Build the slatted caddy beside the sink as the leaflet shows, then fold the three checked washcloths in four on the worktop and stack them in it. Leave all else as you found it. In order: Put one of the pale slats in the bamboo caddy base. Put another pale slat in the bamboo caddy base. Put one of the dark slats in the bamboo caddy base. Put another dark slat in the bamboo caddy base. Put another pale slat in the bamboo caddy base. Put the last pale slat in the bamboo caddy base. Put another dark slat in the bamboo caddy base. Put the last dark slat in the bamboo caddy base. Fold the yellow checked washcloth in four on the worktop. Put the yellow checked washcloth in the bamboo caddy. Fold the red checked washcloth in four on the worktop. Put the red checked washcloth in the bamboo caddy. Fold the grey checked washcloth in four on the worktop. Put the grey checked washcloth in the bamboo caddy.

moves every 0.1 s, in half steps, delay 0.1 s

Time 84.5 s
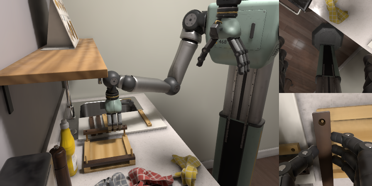C520 R470620463500600500525500403018t500480645i523516646m500516647r477516647e543585511 L567536416499600501429499570126t500576645i523426647m500426647r477426647e634450382

R502510502
R502508500498502500500
R502506500
R502504500
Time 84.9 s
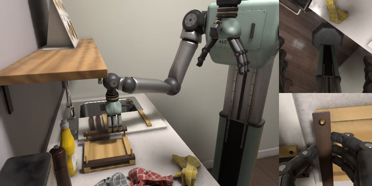C520 R470623463500600499524500403018t500480645i523516646m500516647r477516647e544585511 L567536416499600501429499570126t500576645i523426647m500426647r477426647e634450382

hold
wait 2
R502500500
R502502500
R502506500
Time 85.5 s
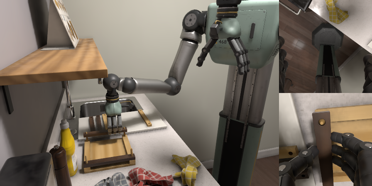C520 R470623463500600499524499403018t500480645i523516646m500516647r477516647e544585511 L567536416499600501429499570126t500576645i523426647m500426647r477426647e634450382

R502508502
R502512502
R504514500
R504516500
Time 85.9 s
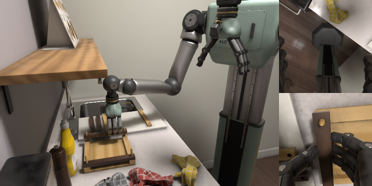C520 R470626463500600499524499403018t500480645i523516646m500516647r477516647e545585511 L568536416499600501429499570126t500576645i523426647m500426647r477426647e634450382

R502514500
R502512502502498502500
R502510502
R502506502500500500500
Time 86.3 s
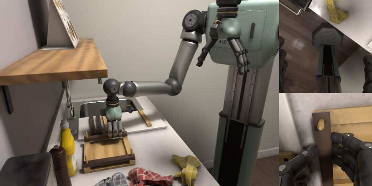C520 R470629463499600500525500403018t500480645i523516646m500516647r477516647e545585511 L567536416499600501429499570126t500576645i523426647m500426647r477426647e634450382

R502504500
hold
hold
hold
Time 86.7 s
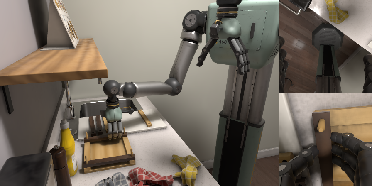C520 R470630463499600500525500403018t500480645i523516646m500516646r477516647e545585511 L568536416499600501429499570126t500576645i523426647m500426647r477426647e634450382

Rt500520491i500490496m500488495r500488495
Rt500507498i500496499m500496499r500496499
Rt500499500i500501500m500501500r500501500
hold
Ri500501500m500501500r500501500
Rt500500499i500501500m500501500r500501500
Rt500498500i500503500m500503500r500503500
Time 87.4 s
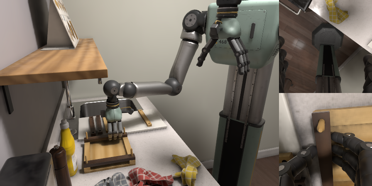C520 R470630463500600500525500403022t500478645i523518646m500518647r477518647e545585511 L567537416499600501429499570126t500576645i523426647m500426647r477426647e634450382

Rt500493500i500507500m500508500r500508500
Rt500492500i500507500
Rt500495500
Rt500499500
hold
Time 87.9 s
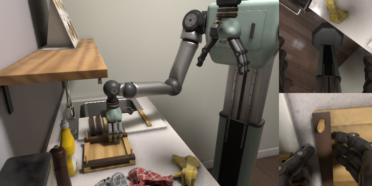C520 R470631463499600500525500403036t500471645i523525646m500525647r477525647e546585511 L567536416499600501429499570126t500576645i523426647m500426647r477426647e634450382

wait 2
R502494502
R502488502
R502482500
R502476500
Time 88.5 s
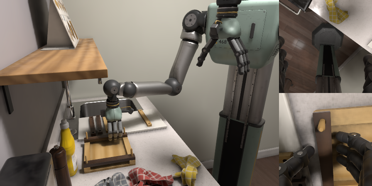C520 R470630463499600500525500403036t500472645i523526646m500526647r477526647e545585511 L567536416499600501429499570126t500576645i523426647m500426647r477426647e634450382

R502472504500502500500
R499472508500508500500
R495478512500514500500
R492482517500520500500
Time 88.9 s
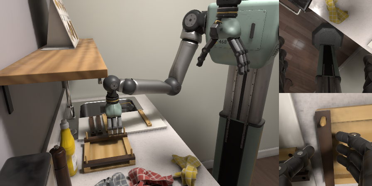C520 R469624464499600500522500403036t500472645i523526646m500526647r477526647e544585512 L567536416499600501429499570126t500576645i523426647m500426647r477426647e634450382

R488488525500528500500
R485494531500532500500
R487496533500534500500
R487496533500534500500
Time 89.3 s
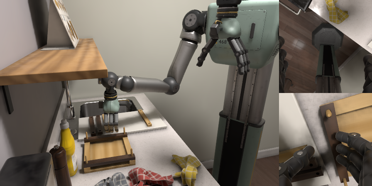C520 R466622469499600500503500400036t500472645i523526646m500526647r477526647e542585514 L567536416499600501429499570126t500576645i523426647m500426647r477426647e634450382

R485496531500534498500
R485496531500534498500
R487496529500534500500
R489498529500534500500
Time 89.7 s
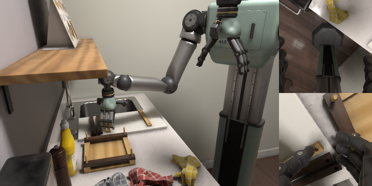C520 R463622476500600500478500403036t500472645i523526646m500526647r477526647e540584516 L567536416499600501429499570126t500576645i523426647m500426647r477426647e634450382

R492500525500534500500
R494502524502534500500
R496504522502534500500
R498506520500534500500e491496513
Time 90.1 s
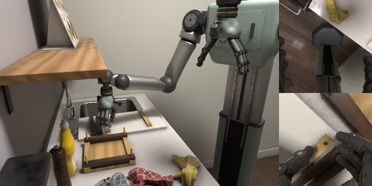C520 R460622482500600500450501413036t500472645i523526646m500526647r477526647e539584520 L567536416499600501429499570126t500576645i523426647m500426647r477426647e634450382

R498506518500534500500
R498506520500534500500
R498506518500534500500
R498504518500534502500
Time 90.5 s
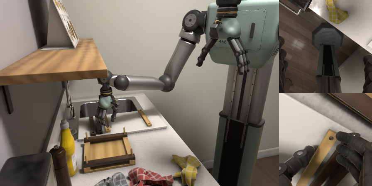C520 R459624485501600500432500427036t500472645i523526646m500526647r477526647e538583522 L567536416499600501429499570126t500576645i523426647m500426647r477426647e634450382

R498504518500534502500
R498506520500534500500
R498506520500534500500
R498506518500534500500
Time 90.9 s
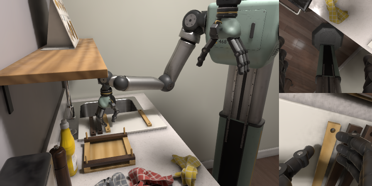C520 R458625489500600500415500447036t500472645i523526646m500526647r477526647e538584524 L567536416499600501429499570126t500576645i523426647m500426647r477426647e634450382

R499504516502530500500
R499502514502526500500
R499502510500518500500
R501500508500512500500
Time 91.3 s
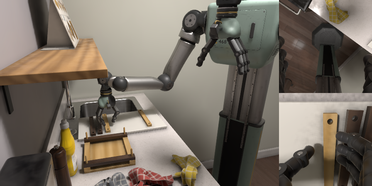C520 R457627493500600501405500467036t500472645i523526646m500526647r477526647e537583525 L567536416499600501429499570126t500576645i523426647m500426647r477426647e634450382

hold
hold
hold
R502502498
